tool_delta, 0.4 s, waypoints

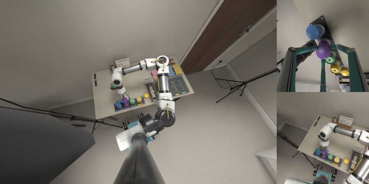R -141 893 253, 8 95 -30, 65 18 73, 46, tips 0 -27 198, 25 16 199, -26 17 199. Camera 1016, 0 93 36, 100 0 0

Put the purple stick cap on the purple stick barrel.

R502500505498501500485t500535488i453471477m546472478
